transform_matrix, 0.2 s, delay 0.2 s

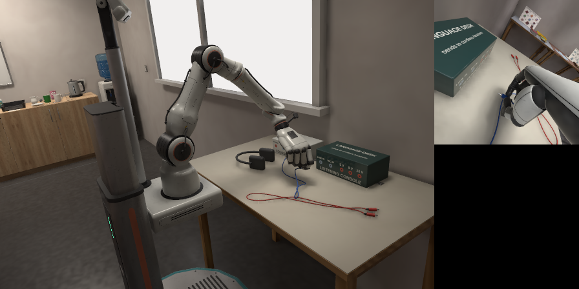R 586 -122 57, 6 0 -100, -8 -100 0, 0, tips 24 62 154, 26 87 156, 9 62 95, -14 59 85, -30 57 77. Base. Camera -334 -1039 660, 46 82 -34, 85 -52 -10
matrix: 0.995 -0.082 0.055 0.586 -0.082 -0.997 -0.004 -0.122 0.056 0.000 -0.998 0.057; gripper: 0.000; thumb: 0.024 0.062 0.154; index: 0.026 0.087 0.156; middle: 0.009 0.062 0.095; ring: -0.014 0.059 0.085; little: -0.030 0.057 0.077
base: 0.000 0.000 0.000

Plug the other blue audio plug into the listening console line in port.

matrix: 0.995 -0.082 0.056 0.586 -0.082 -0.997 -0.003 -0.123 0.056 -0.002 -0.998 0.057; gripper: 0.001; thumb: 0.027 0.077 0.145; index: 0.028 0.073 0.149; middle: 0.009 0.063 0.094; ring: -0.014 0.060 0.084; little: -0.030 0.057 0.076
